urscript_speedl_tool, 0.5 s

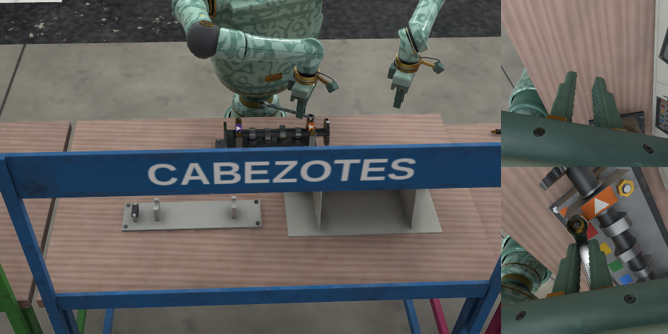R 158 1209 1449, -5 100 0, -35 -2 -94, 11. L 440 1175 1462, -1 100 0, -41 0 -91, 20. Base. Camera 1359, 1 70 71, 100 -1 0

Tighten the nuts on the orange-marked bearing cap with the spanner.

speedl(in_tool([0.002, 0.000, 0.013, 0.05, 0.08, 0.00]), a=5) # right
rq_move(254) # right
speedl(in_tool([0.000, 0.000, 0.000, 0.00, 0.00, 0.00]), a=5) # left
rq_move(208) # left
set_base([0.000, 0.000, 0.000])
